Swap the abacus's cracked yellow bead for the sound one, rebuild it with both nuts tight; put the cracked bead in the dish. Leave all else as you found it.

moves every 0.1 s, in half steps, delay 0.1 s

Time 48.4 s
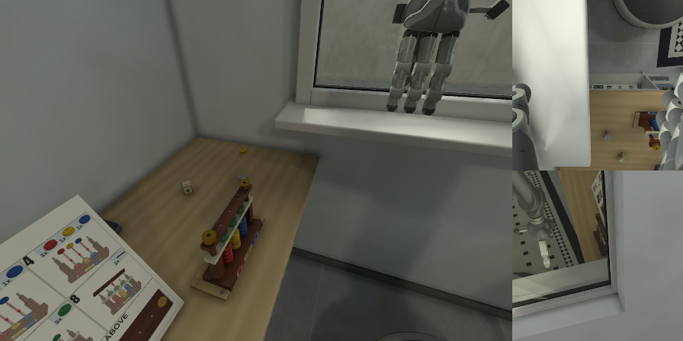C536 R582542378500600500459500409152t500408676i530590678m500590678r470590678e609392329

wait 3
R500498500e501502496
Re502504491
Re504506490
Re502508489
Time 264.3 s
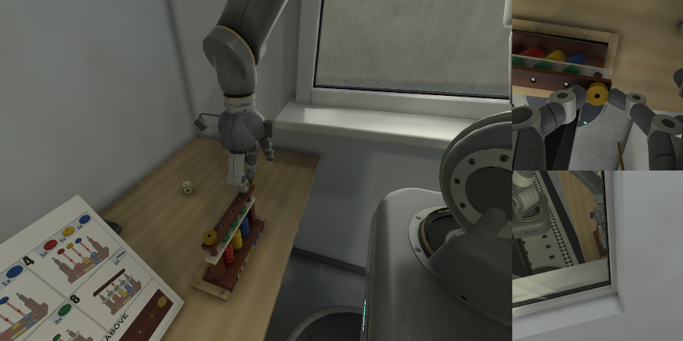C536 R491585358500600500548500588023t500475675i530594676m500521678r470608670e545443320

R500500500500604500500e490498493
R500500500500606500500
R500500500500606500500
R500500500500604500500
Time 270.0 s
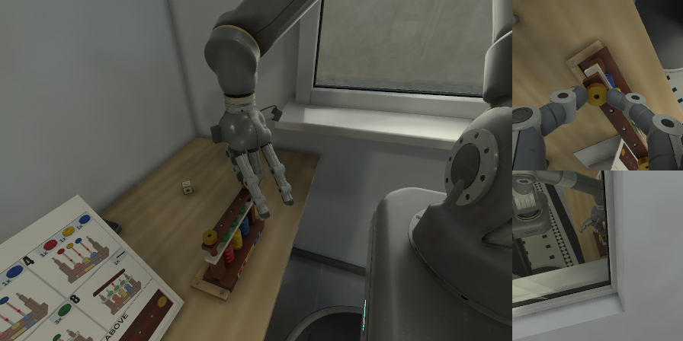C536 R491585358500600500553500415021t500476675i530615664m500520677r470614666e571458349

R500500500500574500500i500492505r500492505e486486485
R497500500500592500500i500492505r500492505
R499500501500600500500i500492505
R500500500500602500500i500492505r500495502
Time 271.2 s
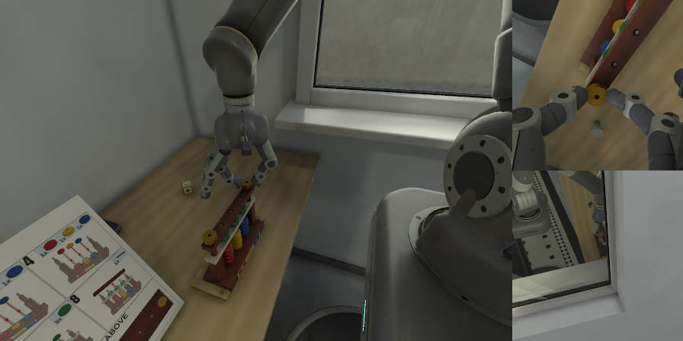C536 R491586358500600500401500511020t500476675i530595676m500520677r470595676e555446331

R500500500500606500500e480490480
R501500501500608500500
R501500499500608500500
R501500499500608500500
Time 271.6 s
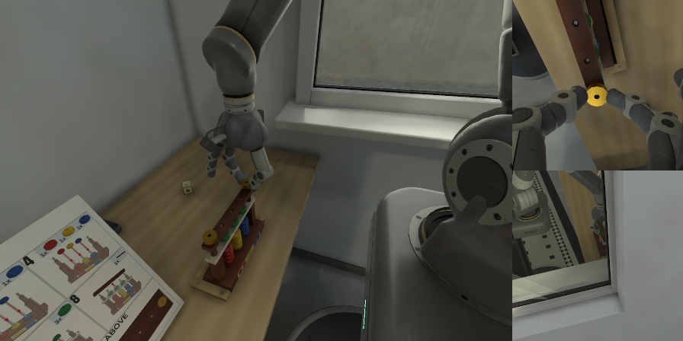C536 R491586358500600500440500580020t500476675i530595676m500520677r470594677e550444326

R501500499500608500500
R500500500500606500500e486496485
R500500500500606500500
R500500500500608500500
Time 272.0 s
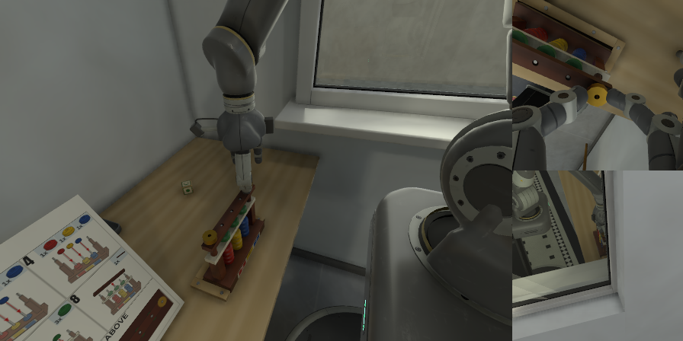C536 R491586358500600500518500598020t500476675i530595676m500520677r470594677e547443322

R500500500500606500500
R500500500500604500500
R499500499500602500500e491498489
R499500499501602499500
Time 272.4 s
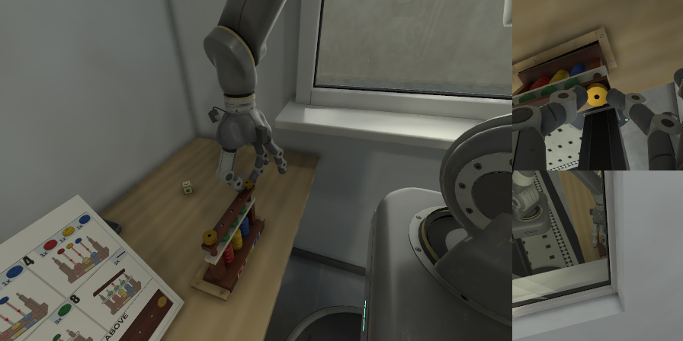C536 R491586358500600499584500554020t500476675i530595676m500520677r470594677e543443319

R501500499501596499500
R501500499500582500500
R500500500500558500500
R500500500500528500500
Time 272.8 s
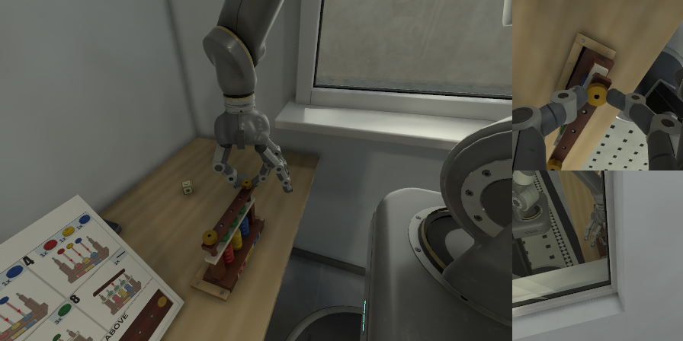C536 R491586358500600500599500490020t500476675i530595676m500520677r470594677e541442317

R500500500500508500500
hold
hold
R500500500500496500500t500508498m500488496
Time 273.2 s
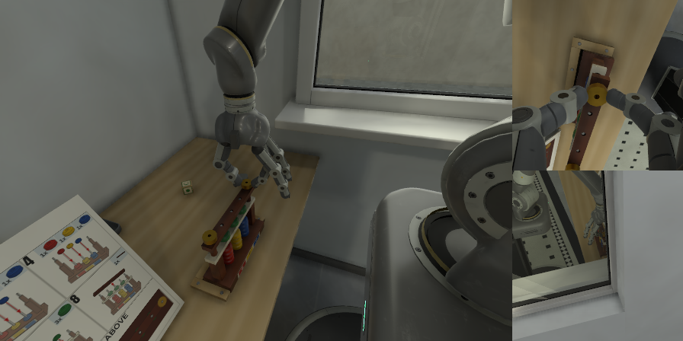C536 R491586358500600500598500482020t500476675i530595676m500520677r470594677e541442316

R500500500500490500500t500501500m500498500
R500500500500474500500t500499500m500501500
R500500500500456500500t500498500m500502500
R500502500500432500500t500496500m500503500e511502512
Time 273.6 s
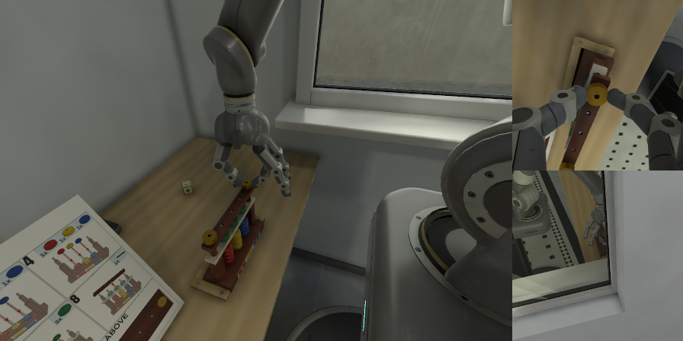C536 R491586358500600500600500497024t500475676i530595676m500522678r470594677e541442317

R500502500500408500500t500495500i500505497m500505500r500506497
R500500500500398500500i500517491m500506500r500517491
R500498500500394500500t500498500i500517491m500504500r500517491
R500500500500392500500i500516490r500516490e518502516
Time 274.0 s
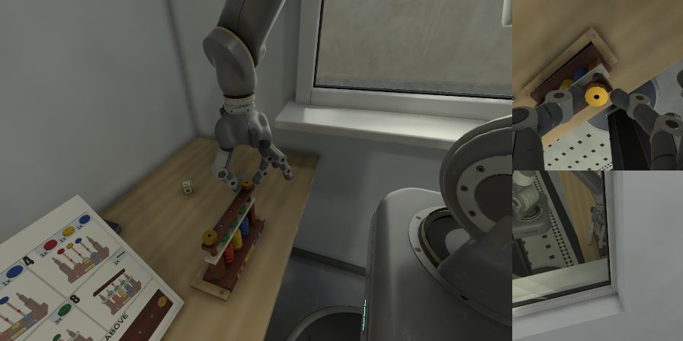C536 R491586358500600500579500562034t500470676i530606671m500527678r470605671e544443320

R500500500499394501500i500512491r500513490
R500500500499394501500i500510492r500511491
R500500500500394500500i500508493r500508493
R500500500500394500500e518506522
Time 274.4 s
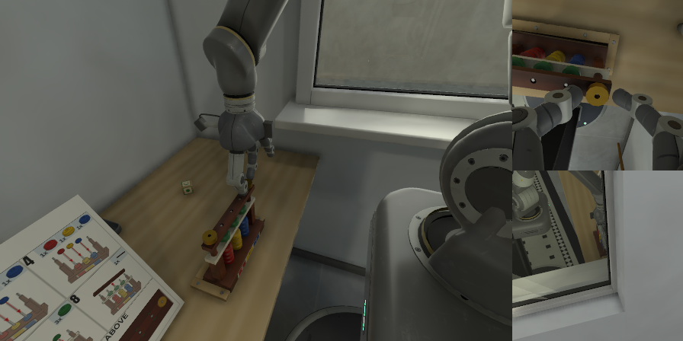C536 R491586358500600500508500600035t500470676i530621660m500528678r470621660e548444323

R500500500500392500500
R500500500500392500500r500501499
R499500499500394500500e521508524
R500500500500394500500
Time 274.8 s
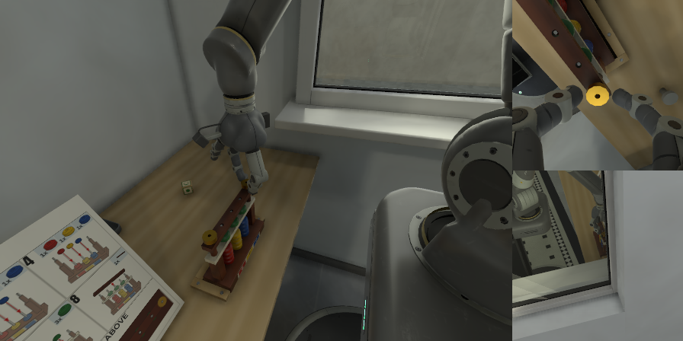C536 R491586358500600500432500573035t500470676i530624657m500528678r470624657e552445328

R501500501500394500500
R500500500500394500500
R500500500500394500500e526516531
R500500500500394500500
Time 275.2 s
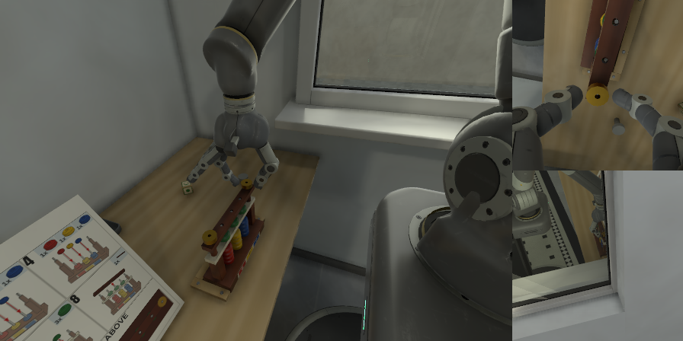C536 R491586358500600500400500501035t500470676i530624657m500528678r470624657e557447334

R500500500500394500500
R501500499500394500500e526520531
R500500500501392499500
R501500501501394499500
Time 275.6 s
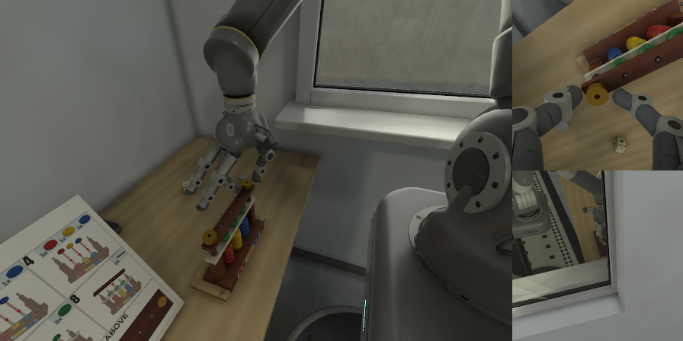C536 R491586358500600500432500427035t500470676i530624657m500528678r470624657e563451340

R500500500500396500500e527526532
R501500499499398499500
R501500501500408500500
R500500500500424500500
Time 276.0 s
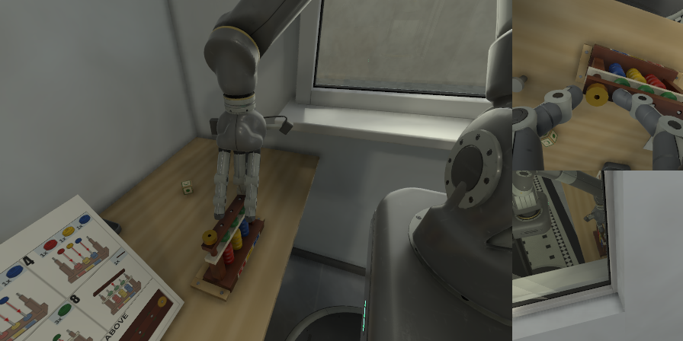C536 R491586358500600500504500400035t500470676i530624657m500528678r470624657e569456346

R499500499500452500500
R500500500500482500500
hold
hold
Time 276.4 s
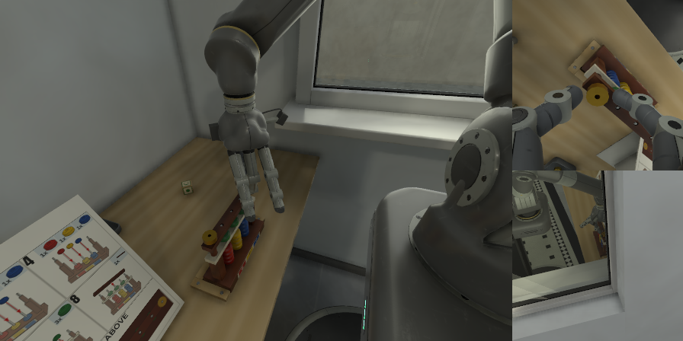C536 R491586358500600500533500406035t500470676i530624657m500528678r470624657e570457348

Rt500502500m500498500
Rt500510500m500490500
Rt500503499m500496499r500499501
Rt500501500m500499500r500501500
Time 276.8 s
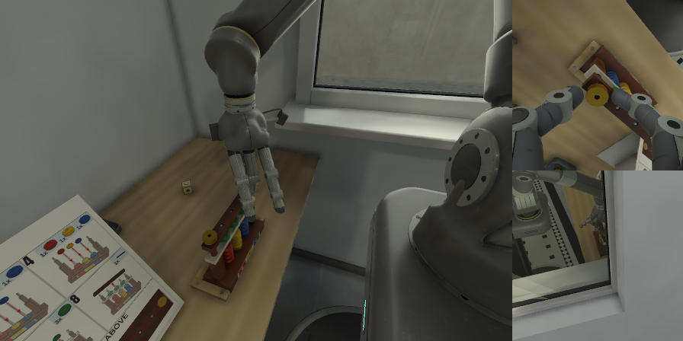C536 R491586358500600500533500406026t500474676i530624657m500523678r470624657e570457348

Rt500503499m500496499r500500501
Rt500509497i500495504m500487496r500495504
Rt500514496i500493506m500479493r500493506
Rt500515495i500492506m500479492r500491508
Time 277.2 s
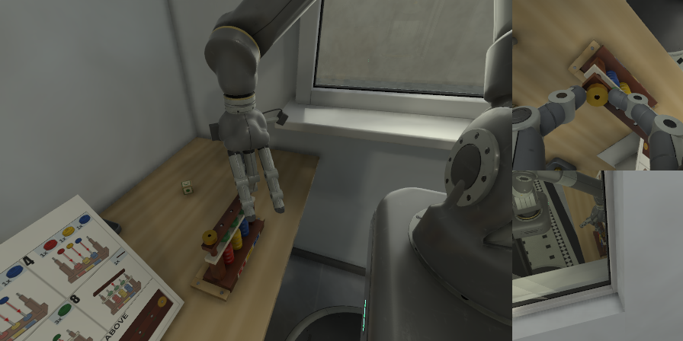C536 R491586358500600500533500405023t500475675i530622659m500522678r470620661e570457348

Ri500492506r500494505
R499500499500518500500i500492506r500495504
R499500499500546500500i500492505r500495503
R499500499500572500500i500492505r500496502e486486485
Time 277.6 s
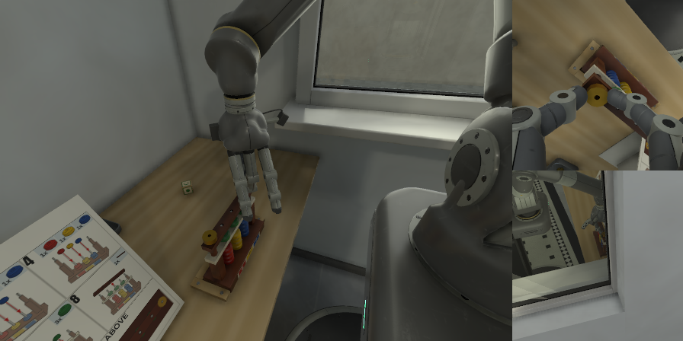C536 R491586358500600500523500403022t500476675i530612667m500521677r470611668e569456346

R499500499500592500500i500492505r500497502
R500500500500602500500i500492505r500493504
R499500501500606500500i500492504
R500500500500606500500i500493504r500496502e476482473
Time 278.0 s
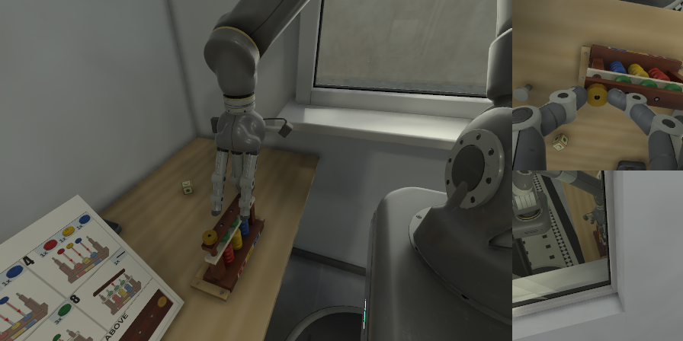C536 R491586358500600500454500411022t500476675i530602673m500521677r470605672e563452341

R500500500500606500500i500494503r500496502
R499500501500608500500
R499500501500608500500
R500500500500606500500r500497501e477488474
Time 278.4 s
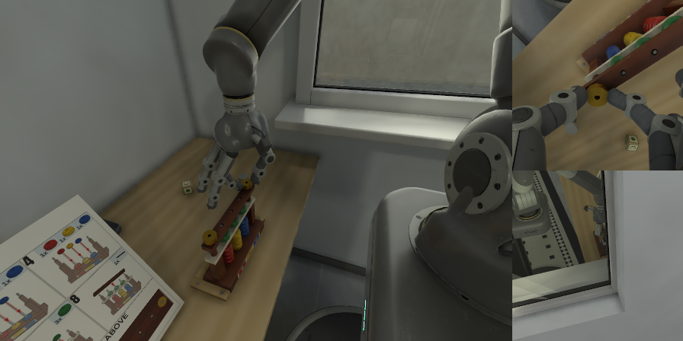C536 R491586358500600500403500474022t500476675i530595676m500521677r470600674e557448334

R500500500500606500500
R501500501500606500500r500497501
R501500501500606500500r500497501
R501500501500608500500e480492480
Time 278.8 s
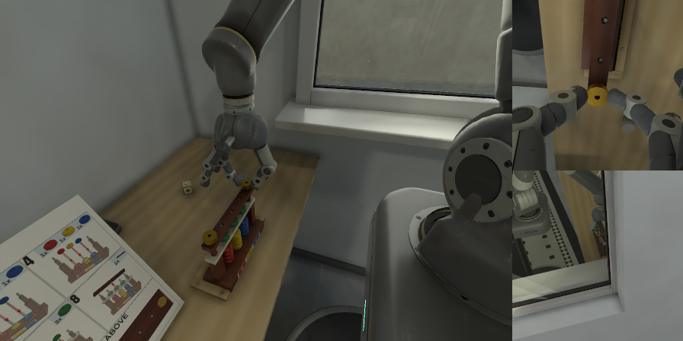C536 R491586358500600500415500552022t500476675i530595676m500521677r470597675e552445328

R500500500500608500500
R500500500500606500500
R501500499500606500500
R501500499500608500500e486494482
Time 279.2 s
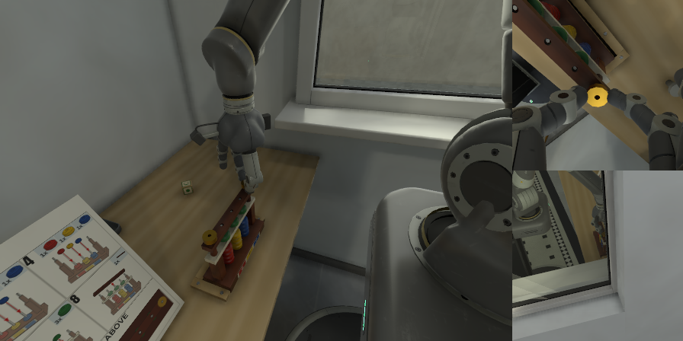C536 R491586358500600500481500598022t500476675i530595676m500521677r470595676e548444324

R501500499500608500500
R501500499500606500500
R501500499500606500500
R500500500500606500500e489498488
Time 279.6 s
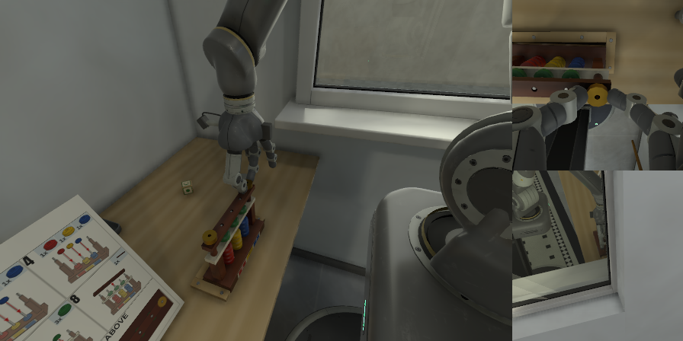C536 R491586358500600500559500581022t500476675i530595676m500521677r470595676e544443320

R500500500501606499500
R500500500501606499500
R499500499500604500500
R500500497500594500500
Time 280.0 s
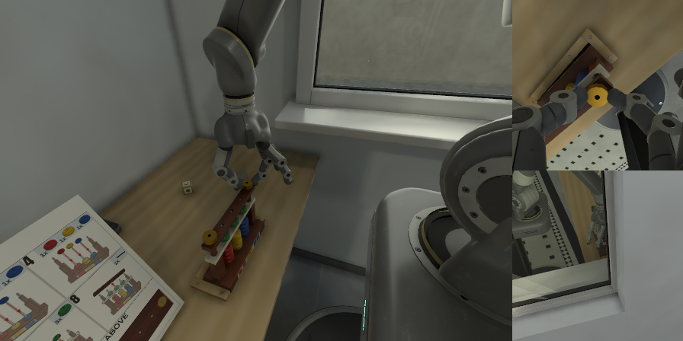C536 R491586358500600500599500513022t500476675i530595676m500521677r470595676e542442317

R500500497500578500500
R499500499500552500500
R500500500500522500500
hold
